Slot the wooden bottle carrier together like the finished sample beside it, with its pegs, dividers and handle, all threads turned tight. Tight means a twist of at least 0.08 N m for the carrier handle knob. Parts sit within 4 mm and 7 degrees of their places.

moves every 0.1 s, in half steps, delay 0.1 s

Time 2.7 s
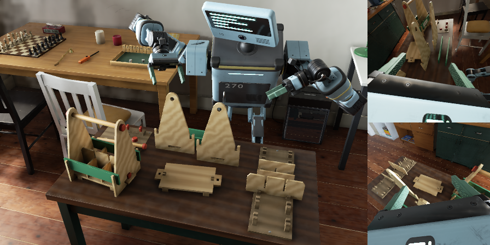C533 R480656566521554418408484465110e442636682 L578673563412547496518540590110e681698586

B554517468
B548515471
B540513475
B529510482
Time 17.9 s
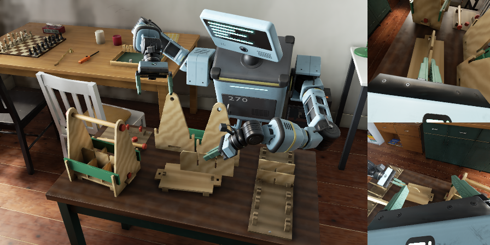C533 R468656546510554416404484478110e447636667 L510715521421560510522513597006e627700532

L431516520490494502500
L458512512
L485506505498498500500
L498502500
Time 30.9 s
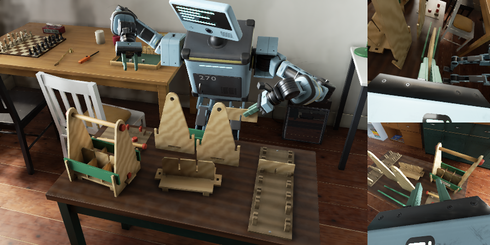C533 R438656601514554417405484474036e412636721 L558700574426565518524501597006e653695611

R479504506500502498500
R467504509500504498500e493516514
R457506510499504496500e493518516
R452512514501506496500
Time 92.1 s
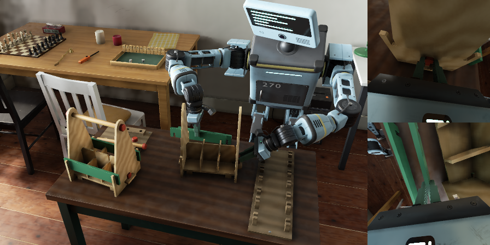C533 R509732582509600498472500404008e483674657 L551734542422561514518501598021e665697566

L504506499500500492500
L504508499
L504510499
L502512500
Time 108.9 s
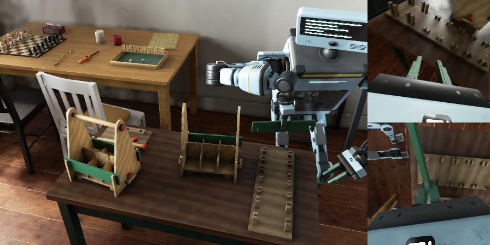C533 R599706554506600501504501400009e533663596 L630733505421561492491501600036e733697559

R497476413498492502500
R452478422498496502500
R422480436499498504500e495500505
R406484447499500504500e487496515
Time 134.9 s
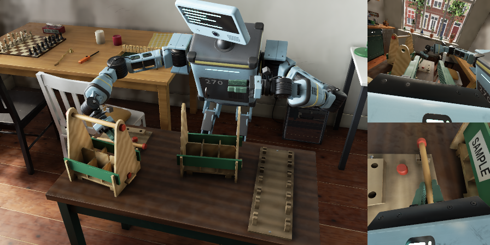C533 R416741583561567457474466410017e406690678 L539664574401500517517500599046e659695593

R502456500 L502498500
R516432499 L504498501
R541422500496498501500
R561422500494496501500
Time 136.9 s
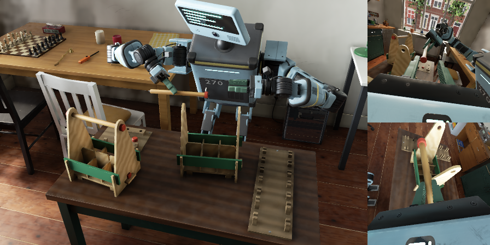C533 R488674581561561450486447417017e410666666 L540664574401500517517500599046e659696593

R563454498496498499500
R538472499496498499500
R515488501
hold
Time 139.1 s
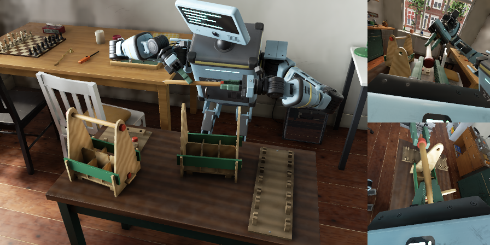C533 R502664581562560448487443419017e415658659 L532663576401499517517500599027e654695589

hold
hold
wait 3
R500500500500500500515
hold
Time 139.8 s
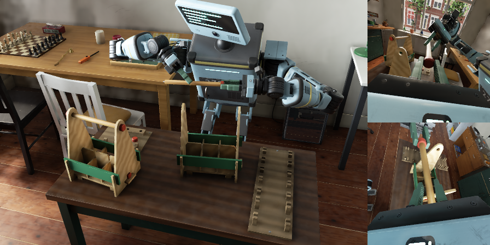C533 R502664581562560448487443419027e415658659 L532663575401499517517500599027e654695589

hold
hold
R491492506 L513498495500498500500
R471476520 L538496484500496500500
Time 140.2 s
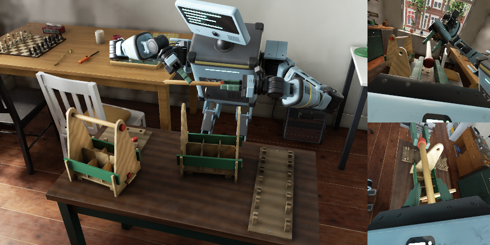C533 R502664581562560449487443419042e415658659 L532663575401499517517500599027e654695589

R449482532505504505500 L564494475500494500500
R431514534512510510500 L582494470500492502500
R422546528517514515500e479510549 L591494464500492502500
R421568522520516518500 L592494461500492500500
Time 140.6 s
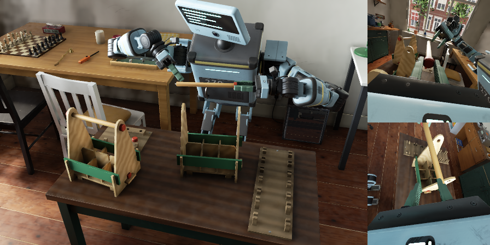C533 R490664588556565449485447416042e412659666 L547662569401499511511500599027e663696595

R426578517522514518500 L594494459500492500500e548488550
R429584512522514520500 L594494461500492500500
R433588509522512520500 L594496461500492500500
R436590506524510520500 L592498459500494500500
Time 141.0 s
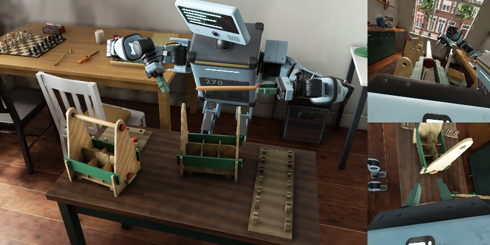C533 R473682591540580456482459410042e409663674 L568661560400499505505500600027e673693606

R438594504525510522500 L592498459500494502500
R441592501523510522500e499514494 L592500458
R443592501522508520500e500510492 L592502458500498500500
R441592501522506520500e500514490 L592504458
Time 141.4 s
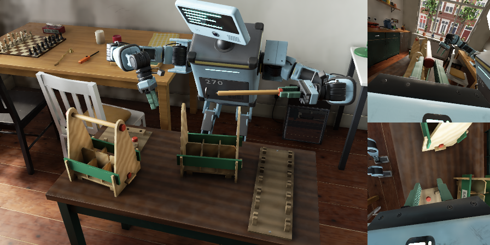C533 R460702592525592469480473406042e408667674 L589661550400498502502500600027e678692612

R441588501522506518500e501516485 L585512455
R440588504522506518500e501518485 L582522451500504500500
R438586504522506518500e503516483 L570538452500510500500
R436586505522504518500e504518479 L552558451500516500500
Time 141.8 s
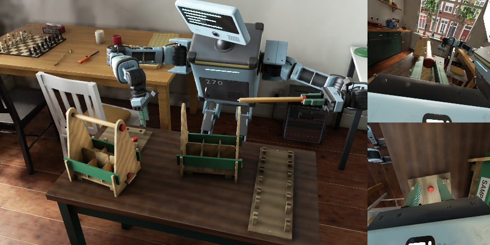C533 R446722593511598485479488403042e408671672 L608665540400499504504501600027e677692610

R438578504520504517500e504516481 L532564457500518500500
R446568505517502513500 L512558467500516500500
R462548505512502508500 L498542482500510500500
L496520493
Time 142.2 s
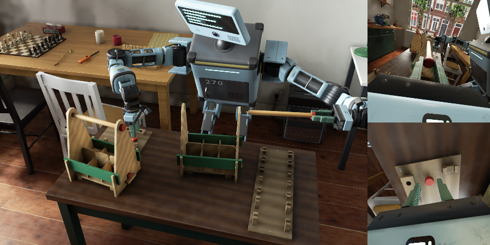C533 R434738594501600500477500403042e409674667 L614677532401498516516501599027e667697599

R498502500500500502500
hold
R500500500
L494500501
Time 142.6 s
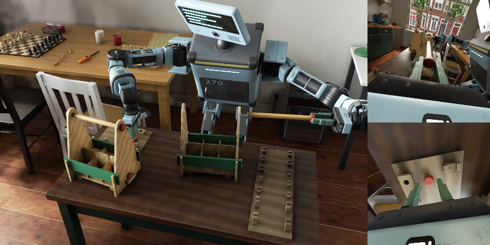C533 R433739594500600501477500403042e409675666 L614679531401499517517501599027e665697598

L486500503
L480498504
L478498504
L478500502500500502500
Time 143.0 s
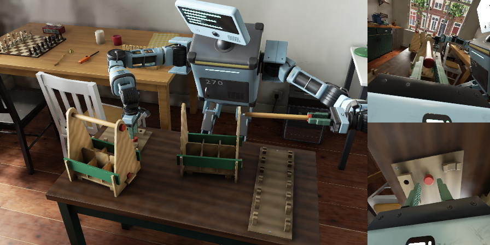C533 R433739594500600500477500403042e409675666 L610678532401499516516501599027e665698598

L478500502
L478500502
L480500504
L480500504
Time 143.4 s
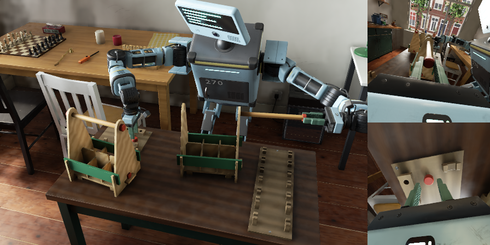C533 R433739594500600500477500403042e409675666 L606679533401498517517501599027e665699598

L480500504
L482500502
hold
hold
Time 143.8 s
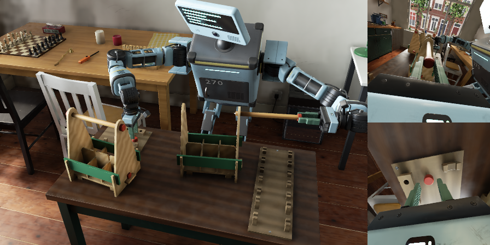C533 R433739594500600500477500403042e409675667 L602679533401498517517501599027e665700599

hold
L488500502
L474500503
L460500506e497502496
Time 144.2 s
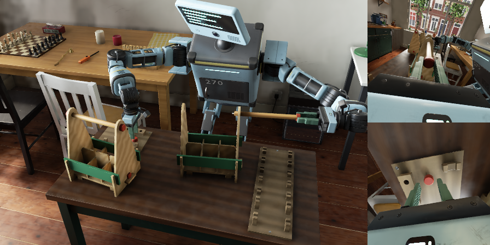C533 R433739594500600500477500403042e409675666 L600679534401498516516501599027e665700599

L451500508e498502498
L439500510e493508495
L429500510e488510492
L425498511e486508489
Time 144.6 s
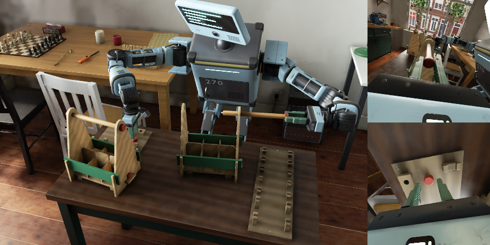C533 R433739594500600500477500403042e409675666 L588679536401498517517500599027e664701598

L427498510
L427500510
L427500510
L429498510
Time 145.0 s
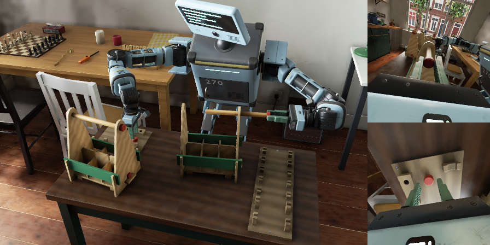C533 R433739594500600500477500403042e409675666 L571679538401498516516500599027e660703595

L431498510
L443498509
L458498506
L476498505
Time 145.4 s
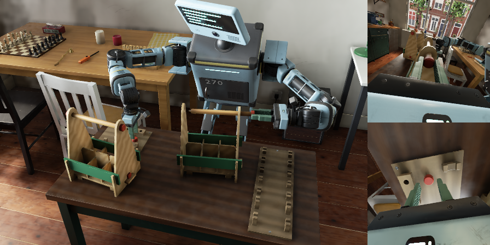C533 R433739594500600500477500403042e409675666 L558678541401498517517500599027e655705592

hold
hold
hold
L500502498501500504500
L500502498501500506500
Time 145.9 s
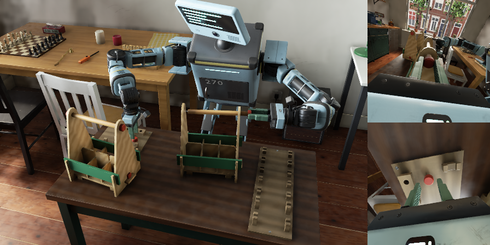C533 R433739594500600500477500403042e409675666 L556678541401498516516500599027e653705591

hold
hold
L498500500500500502500
hold
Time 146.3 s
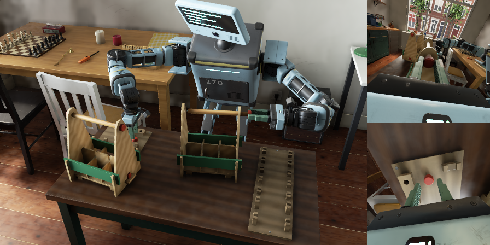C533 R433739594500600500477500403042e409675666 L556678541401496516516500599027e653706591

L500500500
hold
hold
L498500500
L492500502
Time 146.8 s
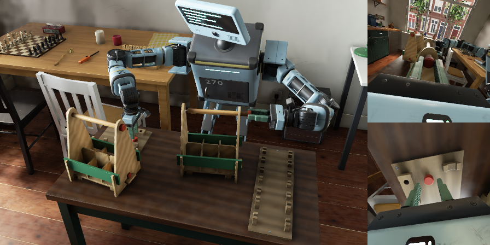C533 R433739594500600500477500403042e409675667 L555678541401495516516500599027e653707591

L490500502
L490500502
L490500502
L490498502
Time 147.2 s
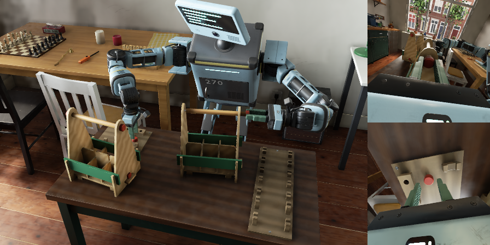C533 R433739594500600500477500403042e409675667 L553679541401495516516500599027e652707591

L490498502
L490500502
L490500502
L490500502
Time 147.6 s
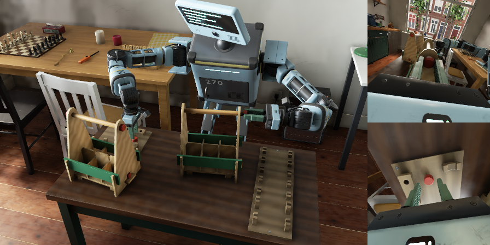C533 R433739594500600500477500403042e409675666 L551678542401495516516500599027e651707590

L492500502
hold
hold
hold
R500518500
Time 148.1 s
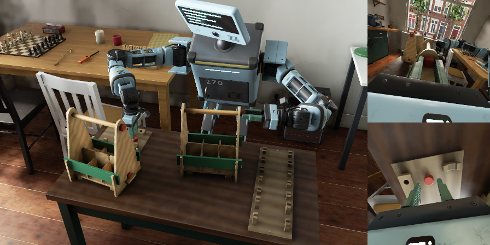C533 R433739594500600500477500403042e409675666 L550678542401495516516500599027e650707590

R500534500
R498536500
R498528502
R500516502
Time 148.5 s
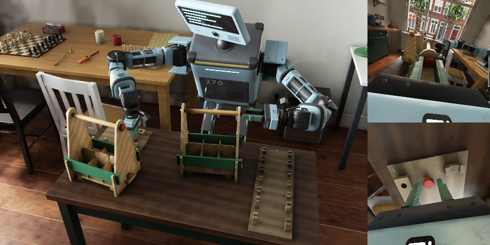C533 R433745594500600501477500403042e409677666 L550678542401495516516500599027e650707590

hold
hold
R500500500500500500460
R500500500500500500460
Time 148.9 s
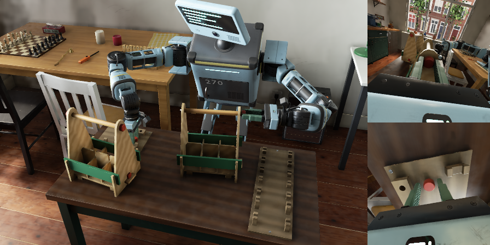C533 R433747595500600500477500403042e409678666 L550678542401495516516500599027e650707590

R500500500500500500461
hold
R502496500
R505472495499500494500
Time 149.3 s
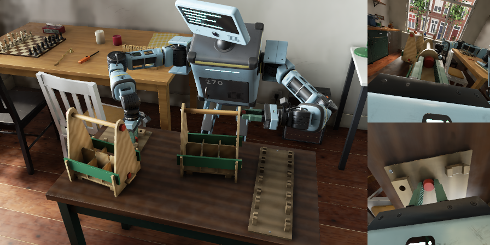C533 R433747595500600500477500403027e409678666 L550678542401495516516500599027e650707590

R510450490497500486500
R520448486495500476500
R527458480493500467500
R530466478493500463500
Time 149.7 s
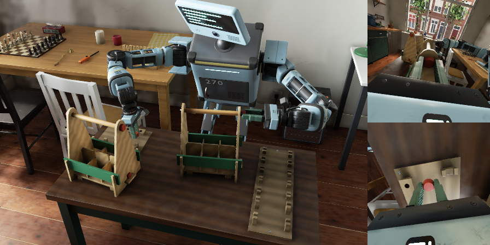C533 R436737592513599497477500403027e409677667 L550678542401495516516500599027e650707590

R532468475491500463500e500500498
R536468475491498463500 Le502492498
R540464474493498463500
R543458471493498465500
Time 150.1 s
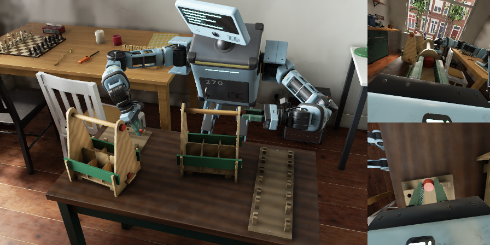C533 R444730587540591491478500402027e409677667 L550678542401495516516500599027e651707590

R545456469493498465500
R548448466493498463500
R552444465493498463500
R554442463493498463500
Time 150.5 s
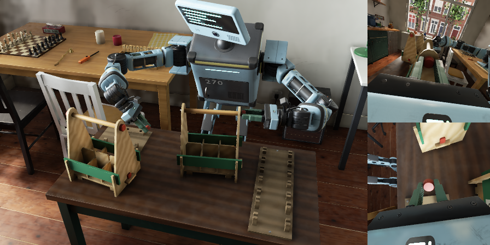C533 R454719579564576487480500402027e410679663 L550678542401495516516500599027e651706590

R553440461495498462500
R552438461495498462500
R552438461493498463500
R550438462493500463500
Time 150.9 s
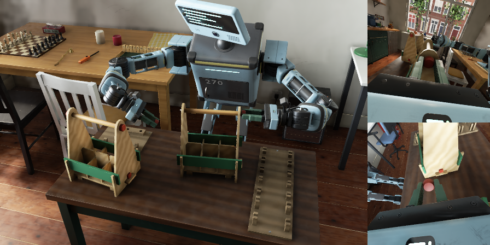C533 R465705571583554486483501402027e413681656 L550678542401495516516500599027e651706590

R547438460495500462500e521510463
R545440461495498464500
R546438462495498464500
R546438462495500462500
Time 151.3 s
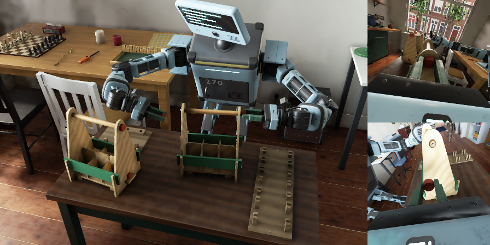C533 R476691562595528485484500401027e418684648 L550678542401495516516500599027e651707590

R542442463495500464500
R537450468496500470500
R528462476497500476500
R514478487497500486500
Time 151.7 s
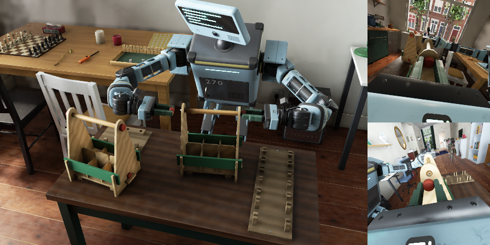C533 R484679555599504485485501401027e424688640 L550678542401495516516500599027e651707590

hold
hold
hold
R510500500
R518500498
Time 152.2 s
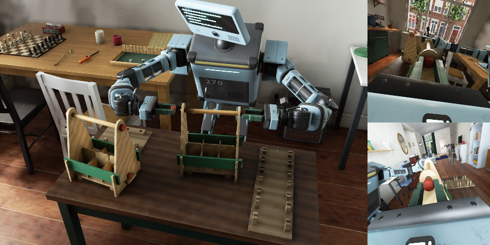C533 R485677554599500485485500401027e426689638 L550678542401495516516500599027e651706590

R522500498
R520502498
R520500498
R518500498
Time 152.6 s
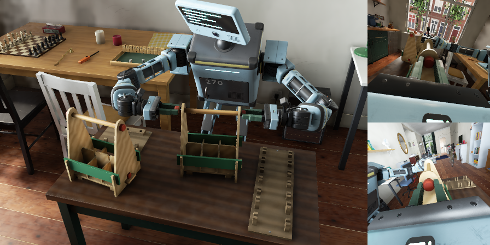C533 R489678553599500485485500401027e426690637 L550678542401495516516500599027e651706590

Re501494496
hold
hold
hold
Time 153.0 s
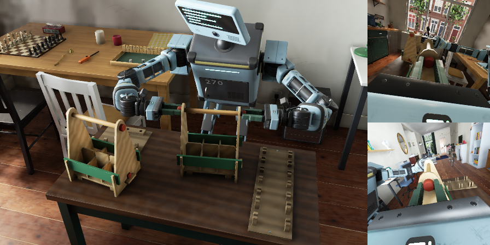C533 R492677553599500485485500401027e427689637 L550678542402495517517500599027e651706590

R502500500542500496500 L498500500482500502500
R502500500586500489500 L498500500464500505500
R502500500599500487500e498472500 L498500500458498506500
R502500500601500486500 L498500500458498506500
